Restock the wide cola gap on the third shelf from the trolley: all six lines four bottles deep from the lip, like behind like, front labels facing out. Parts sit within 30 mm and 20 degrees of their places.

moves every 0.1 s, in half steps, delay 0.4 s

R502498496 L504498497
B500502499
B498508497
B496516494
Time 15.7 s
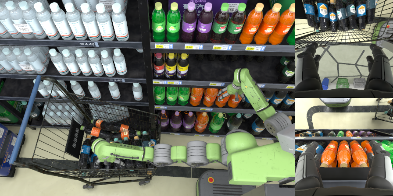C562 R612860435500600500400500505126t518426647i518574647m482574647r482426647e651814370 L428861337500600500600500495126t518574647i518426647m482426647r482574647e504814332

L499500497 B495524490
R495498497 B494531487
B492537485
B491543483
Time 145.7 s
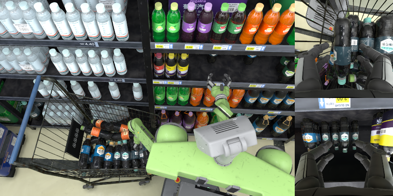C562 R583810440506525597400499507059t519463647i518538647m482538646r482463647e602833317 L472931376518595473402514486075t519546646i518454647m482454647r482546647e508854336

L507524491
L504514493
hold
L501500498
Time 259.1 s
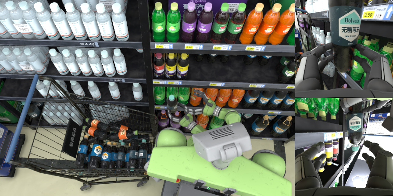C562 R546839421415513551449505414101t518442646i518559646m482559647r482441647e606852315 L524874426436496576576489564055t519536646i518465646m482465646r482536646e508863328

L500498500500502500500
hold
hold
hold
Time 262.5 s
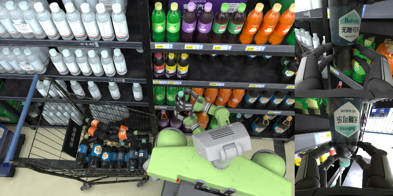C562 R533841429413505549451508413053t519468646i518537646m482522646r482483645e603854324 L533873429449496586586495550055t518536646i518465646m482465646r482536646e506862327

hold
L501500498
hold
L501496498
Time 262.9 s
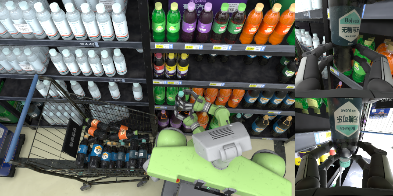C562 R533840429413505549451508413053t519468646i518537646m482522646r482483645e603854324 L533873429449495586586494550055t519536646i518465646m482465646r482536646e506862327

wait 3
L501500498t500469490i500544481m500544481r500457484
Lt500487497i500520495m500520495r500480496
Lt500501500i500500501m500500501r500500501
Lt500501500i500499500m500499500r500501500
Lt500501500i500499500m500499500r500501500
Lt500502500i500499500r500501500
Lt500504500i500497500m500497500r500504500
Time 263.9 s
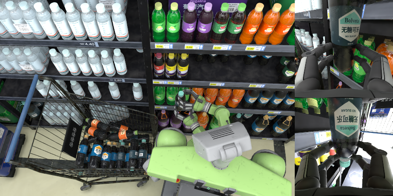C562 R533840429413505549451509413053t519468646i518538646m482522646r482483645e603854324 L533873429449495586586495550058t519537646i518464647m482463647r482537646e506862327

Lt500510501i500490500m500490500r500510500
Lt500514501i500484500m500482499r500514500
Lt500516500i500483499m500482499r500517500
Lt500517500i500483500m500483500r500517500
Lt500517500i500483500m500485500r500518500
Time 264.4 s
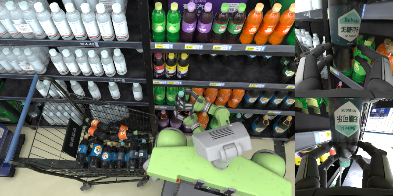C562 R533840429413505549451508413053t519468646i518538646m482522646r482483645e603854324 L533873429449496586586494551065t519542646i518460647m482459647r482540647e506862327

Lt500512501i500485500m500487500r500515500
Rt499537484i501449478r501539476 Lt500508500
hold
Lt500501499
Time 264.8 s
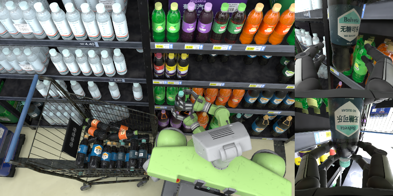C562 R533840429413505549451508413053t519468646i518538646m482522646r482483645e603854324 L533873429449496586586494551114t519566647i518435647m482435647r482564647e506862327

hold
hold
L501498496
L509500482
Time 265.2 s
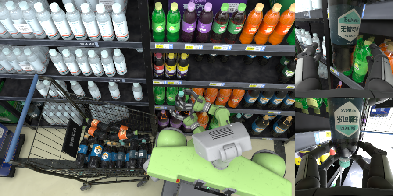C562 R533840429413505549451508413053t519468646i518538646m482522646r482483645e603854324 L533873429449496586586494551126t519574647i518426647m482427647r482573647e506862327

L520502464
L532504445
R501494496 L538504432501498498500
R512484501 L515502438508492488500
R528472506 L483498456519486476500
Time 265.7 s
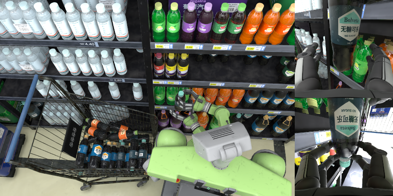C562 R533840429413505549451508413053t519468646i518538646m482522646r482483645e603854324 L534873428449496586586494551126t519573646i518426647m482427647r482573647e506862327

R546454513501502502500 L454498473528478466500
R564436518 L439498481532474461500
R579420516497504503500 L433496486534472460500
R588416512493506504500 L433494487536472460500
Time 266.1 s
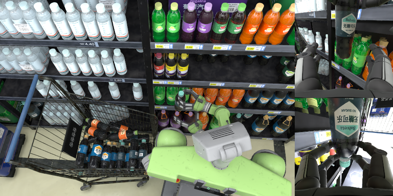C562 R533839429413505549451508413053t519468646i518538646m482522646r482483645e603853324 L539874415448496585585491552126t519573646i518426647m482427647r482573647e505862328

R594412506490508507500 L435494488537472463500
R593410501485512508500i501449478m501454471r501539477 L438494491537470465500
R594408497486516506500 L438494493537468465500
R592408497490522506500 L440494493537468465500
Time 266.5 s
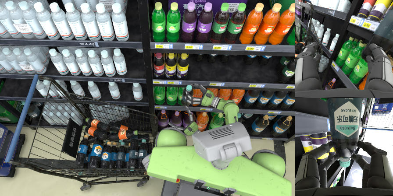C562 R546827433414504551450506414053t519468646i518538646m482522646r482483645e605850328 L528874411433494574569458559126t519573646i518426647m482427647r482573647e504863327

R590410498498526501500e520468503 L441496496537468465500
R590412498503528497500e517468505 L442496498536466467500
R596418498505532495500e520472502 L442496500536464467500
R604430500503538497500e519476499 L442496500536464468500
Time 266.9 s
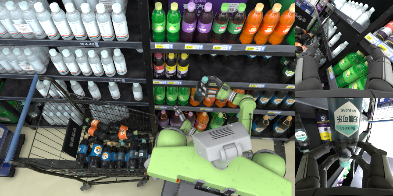C562 R566809434418505557443496418053t519468646i518538646m482522646r482483645e610844331 L514873409418497557541427555126t519573646i518426647m482427647r482573647e505864326

R605452504496546499500 L443496503535464470500
R599476509491552504500e504500493 L443498503535464470500e513498514
R586500512491556504500e495514488 L443498503538464469500e514498523
R575514513494558498500 L442498500537464471500e513498527
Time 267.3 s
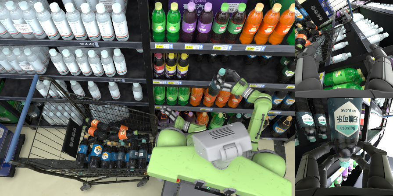C562 R586792434431506572427497431053t519468646i518538646m482522646r482483645e614838332 L501873408407506536509408539126t519573646i518426647m482427647r482573647e508865328

R566518510498556493500 L442496500537464473500
R557512512501548490500 L444498501537464473500
R537506531500532492500 L444498501539464473500
R519502559 L444498501539462473500
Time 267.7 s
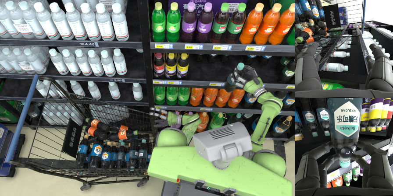C562 R610787437465511593406494466053t519468646i518538646m482522646r482483645e615838330 L487873408403522512478403508126t519573646i518426647m482427647r482573647e512865333

R507500579 L446500499538464475500
R503500584i501450478r501538478 L447500498539464478500
R502506582 L447500496539464478500
R503514580 L448500494539462478500
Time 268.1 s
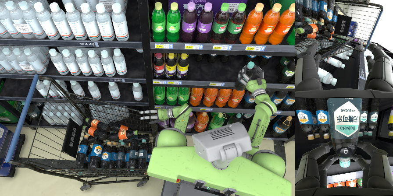C562 R621789443494512599400499494053t519468646i518538646m482522646r482483645e613838332 L475873408409540495462411474126t519573646i518426647m482427647r482573647e513864339

R502524584 L450500492539462478500
R503532586 L450500492539462478500
R503534584 L453500491539462478500
R503532578 L455500491539462480500
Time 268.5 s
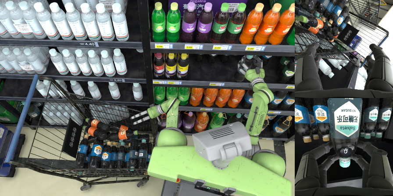C562 R623791461494513599400499494053t519468646i518538646m482522646r482483645e615834344 L464874408420558486460430440126t519573646i518426647m482427647r482573647e511862344

R502524567 L456502488539460480500
R501514554 L458502488539460480500
R499506541 L458502486537460479500
R498504531 L461502485537460479500
